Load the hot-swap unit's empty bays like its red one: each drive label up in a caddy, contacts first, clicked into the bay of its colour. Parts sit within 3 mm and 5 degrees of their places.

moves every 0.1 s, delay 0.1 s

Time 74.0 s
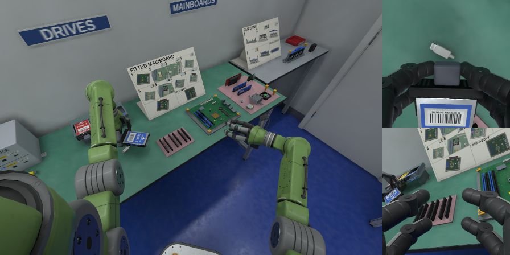C550 R548638364421520558559549564034t519475647i518525647m482525646r482475647e568622256 L425653362500600501510500600021t519519645i518482646m482458646r482543646e447604288

L501499494500484500500
L501498494500482500500
L501499494500482499500
L501499494500482499500
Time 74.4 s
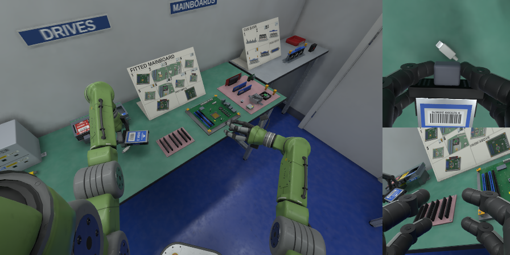C550 R548638364421520558559549564034t519475647i518525647m482525646r482475647e568622256 L425653360499600500485499599021t519519645i518482646m482458646r482543646e447603286

L501499495500482499500i500538479r500453484
L501499496500482499500
L501500496500482499500
L502499496500482499500
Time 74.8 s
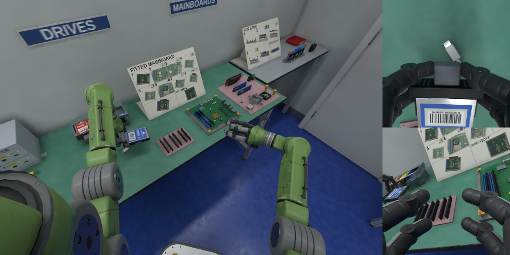C550 R548638364421520558559549564034t519475647i518525647m482525646r482475647e568622256 L426653358500600500459500591021t519519645i518482646m482458646r482543646e448602285

Re500499501 L502499497500482499500e501504499
L502499498500483500500t500479491
L501499499501485500500
L501499499501486499500
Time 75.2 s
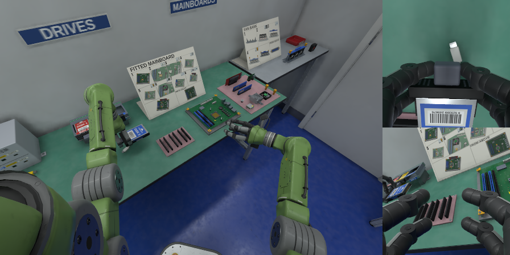C550 R548637364421520558559549564034t519475647i518525647m482525646r482475647e568621256 L426653358500600500437500578022t519519645i518482646m482458646r482543646e448602284

Re500499501 L502499499500485499500e500502501
L502498500500484500500
L502499500501483500500
L503499500501482499500
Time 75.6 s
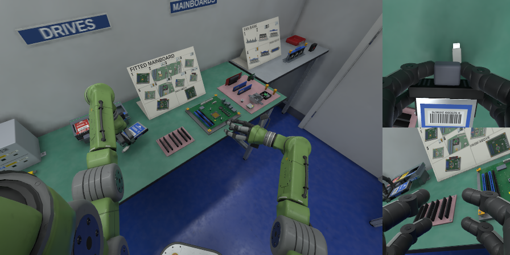C550 R548637364421520558559549564034t519475647i518525647m482525646r482475647e568621256 L427653358500600500421500561022t519519645i518482646m482458646r482543646e448602284

L503499500501481499500
L502498501501482500500
L502499501501482500500i500537480m500543485
L502499502501483499500
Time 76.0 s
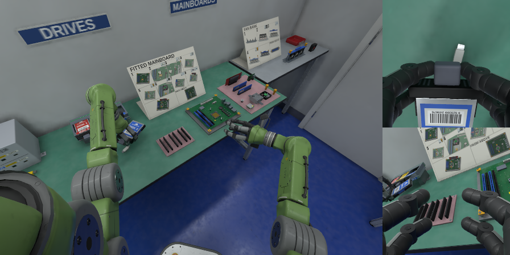C550 R548637364421520558559549564034t519475647i518525647m482525646r482475647e568621256 L428653359500600501407500537022t519519645i518482646m482458646r482543646e448601284

L502499501501485499500
L502499501501486500500
L503499502501485500500
L503499503501484500500
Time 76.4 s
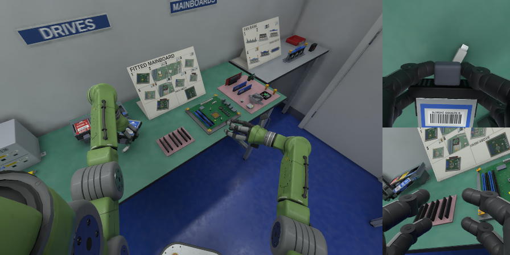C550 R548637364421520558559549564034t519475647i518525647m482525646r482475647e568621256 L429654360500600502401500514022t519520645i518482646m482458646r482543646e449600284

L503498504501483500500
L503499504501482500500
L503499504501482500500
L503499505501482500500
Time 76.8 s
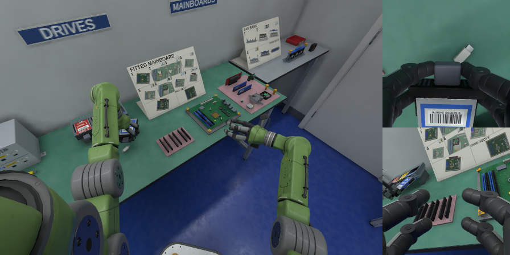C550 R548637364421520558559549564034t519475647i518525647m482525646r482475647e568621256 L430654362500600502401500488022t519520645i518482646m482458646r482543646e449598286

L503498506501482500500
L504499507501482500500
L504499508501482500500
L503499507501482500500
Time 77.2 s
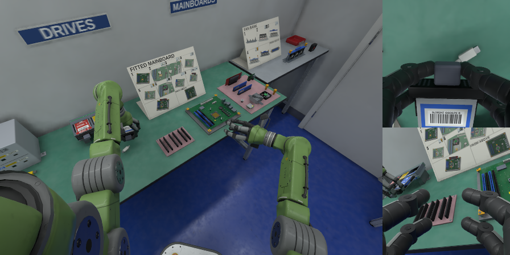C550 R548637364421520558559549564034t519475647i518525647m482525646r482475647e568621256 L431655365499600502408500461022t519520645i518482646m482458646r482543646e449597288

L503498507501483500500
L503498506501486500500
L502499503501492500500
hold
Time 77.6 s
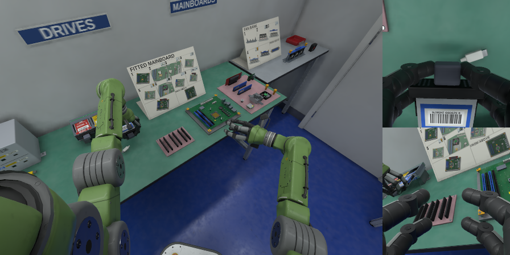C550 R548637364421520558559549564034t519475647i518525647m482525646r482475647e568621256 L432655368499600502419500441022t519520645i518482646m482458646r482543646e449595291

hold
hold
L500499499501500501500
L499500500
L498502501500500501500
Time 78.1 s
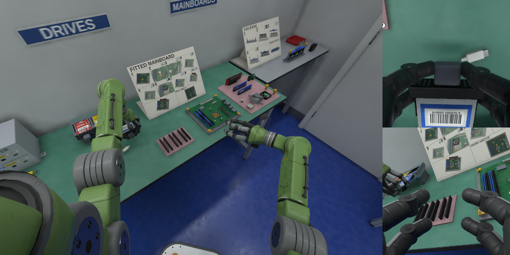C550 R548637364421520558559549564034t519475647i518525647m482525646r482475647e568621256 L432655369499600503420500441022t519520645i518482646m482458646r482543646e449595291

L497502502500500502500t499480492i500536481
Re501499501 L497502502e499506505
L497500502e499506504
L497500502
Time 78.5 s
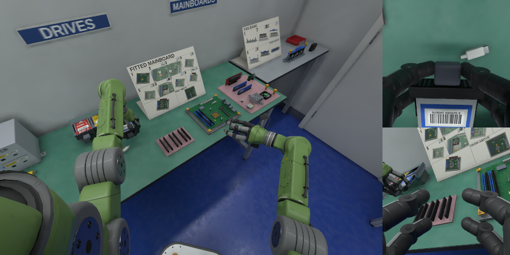C550 R548637364421520558559549564034t519475647i518525647m482525646r482475647e568620256 L431656370497600502420499441022t518520645i518482646m482458646r482543646e449596293

L498498503
L498498504
L497498504
L497498504
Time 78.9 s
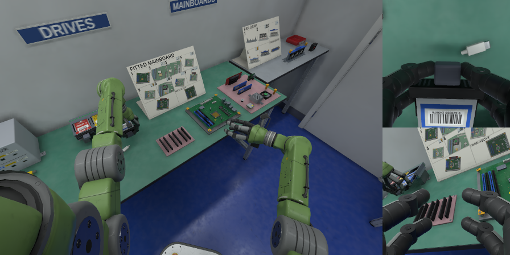C550 R548636364421520558559549564034t519475647i518525647m482525646r482475647e568620256 L429656372497600502420499441022t518520645i518482646m482458646r482543646e448596295

L497498503
L497498502
Le498510504
hold
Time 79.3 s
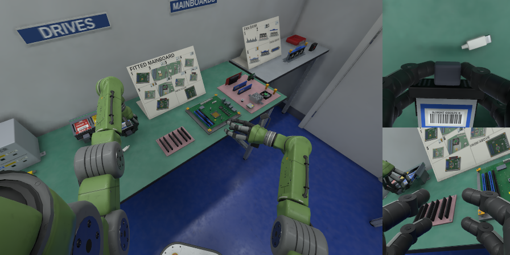C550 R548636364421520558559549564034t519475647i518525647m482525646r482475647e568620256 L428656374497600502420499441022t518520645i518482646m482458646r482543646e447595297

hold
Le500505502
hold
hold
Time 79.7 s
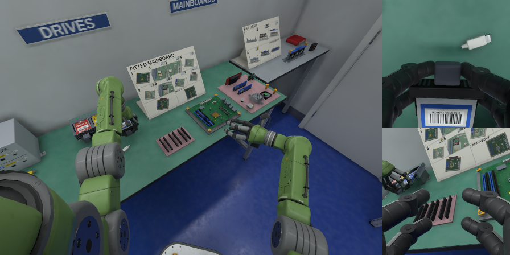C550 R548636364421520558559549564034t519475647i518525647m482525646r482475647e568620256 L428656374497600502420499441022t518520645i518482646m482458646r482543646e447597297

L494498507
L488498516
L485498522
L484499522
